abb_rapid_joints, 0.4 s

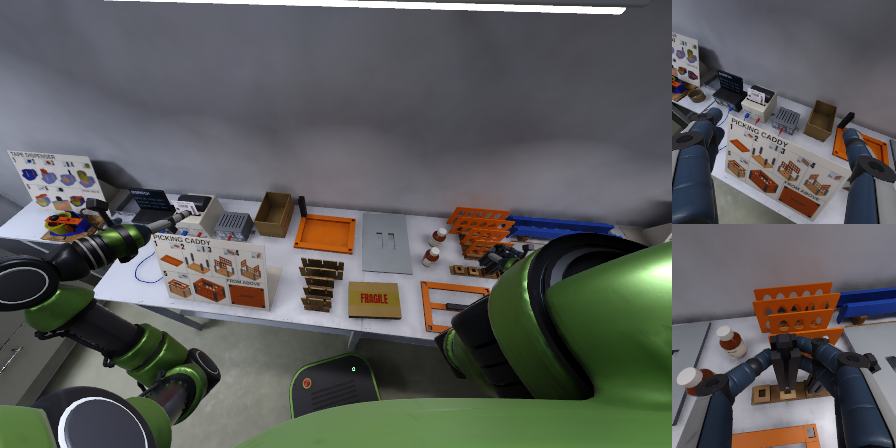R joints 82 12 88 66 -106 24, 343 -689 206, 77 -35 -53, -40 -92 3, 19, tips 0 -17 144, 12 19 147, -12 19 146. L joints 36 15 140 71 -108 86, 525 332 489, 84 0 -54, 0 -100 0, 126, tips 0 75 145, 12 -74 147, -12 -74 147. Torso joints 776. Base. Camera 103 -19 922, 57 -14 -81, -24 -97 0
T_ROB_R: MoveAbsJ [82.2,11.7,87.8,66.2,-105.5,23.8], vmax, fine, tool0;
T_ROB_R: g_MoveTo 18.8;
T_ROB_R: Set_thumb [0.0,-17.3,144.1];
T_ROB_R: Set_index [11.5,18.6,146.8];
T_ROB_R: Set_middle [-11.5,18.6,146.4];
T_ROB_L: MoveAbsJ [35.7,14.9,140.0,71.0,-108.0,85.9], vmax, fine, tool0;
T_ROB_L: g_MoveTo 126.1;
T_ROB_L: Set_thumb [0.0,75.2,145.4];
T_ROB_L: Set_index [11.5,-74.1,146.5];
T_ROB_L: Set_middle [-11.5,-74.1,146.5];
Set_torso [775.6];
Set_base [0.0,0.0,0.0];

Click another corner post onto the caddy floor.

T_ROB_R: MoveAbsJ [78.1,10.9,105.3,70.3,-108.1,41.4], vmax, fine, tool0;
T_ROB_R: g_MoveTo 4.0;
T_ROB_R: Set_thumb [0.0,15.5,124.7];
T_ROB_R: Set_index [11.5,-12.1,132.0];
T_ROB_R: Set_middle [-11.5,-8.6,133.1];
T_ROB_L: MoveAbsJ [35.7,14.9,139.9,71.0,-108.0,85.8], vmax, fine, tool0;
Set_base [0.1,0.0,0.0];
